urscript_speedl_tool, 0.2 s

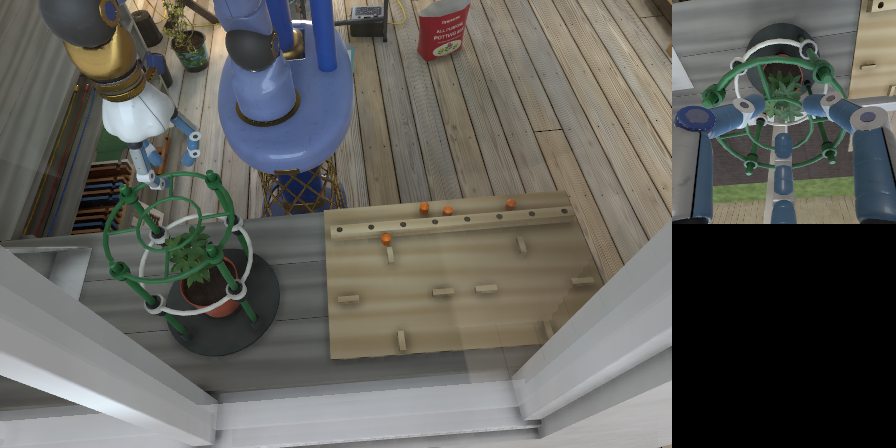R -292 516 446, -1 100 -1, 83 0 -56, 40, tips 0 -28 147, 24 14 146, -24 13 147. Base. Camera 887, -6 84 54, 100 7 0

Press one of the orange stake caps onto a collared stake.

speedl(in_tool([0.132, 0.183, 0.028, -0.02, 0.00, -0.08]), a=5)
rq_move(184)
set_thumb([0.000, 0.000, 0.000])
set_index([0.000, 0.000, 0.000])
set_middle([0.000, 0.000, 0.000])
set_base([0.000, 0.000, 0.00])
